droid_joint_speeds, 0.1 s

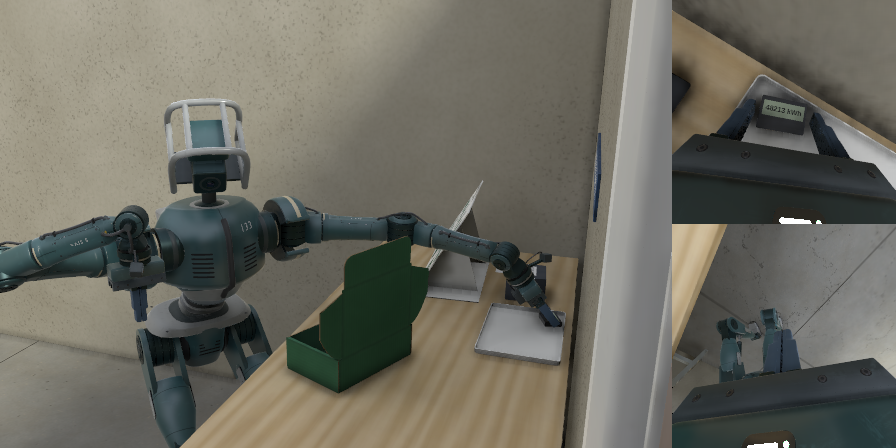R joints 116 71 -84 129 117 -108 63, 301 -271 169, 1 0 -100, 0 -100 0, 0. L joints 87 63 -93 41 68 -55 44, 550 733 25, 34 52 -79, 84 -54 0, 77. Torso joints 247. Base. Camera 1664 -602 768, -82 50 -28, 52 85 -1

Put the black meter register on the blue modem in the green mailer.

[0.00, 0.00, 0.00, 0.00, 0.00, 0.00, 0.00, 0.95, 0.00, 0.00, 0.00, 0.00, 0.00, 0.00, 0.00, 0.33, 0.000, 0.000, 0.000, 0.00]
